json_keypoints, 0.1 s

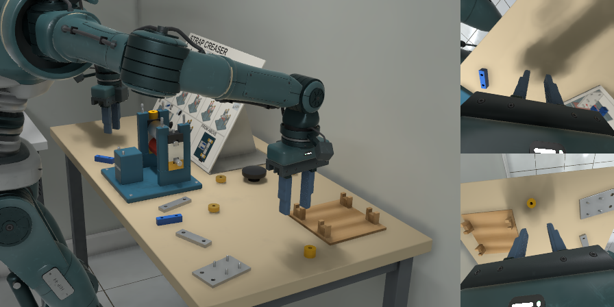R 394 -492 89, -1 0 -100, -99 -14 1, 39. L 275 206 49, -1 0 -100, 77 64 -1, 30. Base. Camera -207 -1340 576, 45 82 -35, 88 -48 1
{"right": {"points": [395.4, -491.7, 208.7, 423.3, -487.7, 88.4, 364.6, -495.7, 89.1]}, "left": {"points": [276.1, 206.7, 169.0, 294.7, 222.3, 48.9, 256.2, 190.5, 49.2]}, "base": [0.0, 0.0, 0.000]}

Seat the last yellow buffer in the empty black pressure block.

{"right": {"points": [401.3, -526.0, 187.7, 430.3, -525.9, 67.6, 371.0, -527.3, 67.9]}, "left": {"points": [276.2, 207.0, 168.8, 294.8, 222.6, 48.7, 256.4, 190.8, 49.0]}}
